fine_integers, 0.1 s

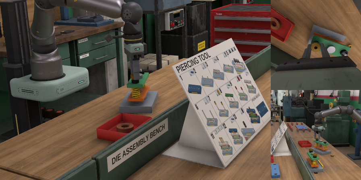R 631 -160 134, 0 0 -100, -72 69 0, 32. Base. Camera 1495 -1477 552, -53 80 -29, 84 54 -5
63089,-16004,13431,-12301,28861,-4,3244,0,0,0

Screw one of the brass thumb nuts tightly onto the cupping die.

63080,-16000,13338,-11371,29253,-1,2034,1,-1,0
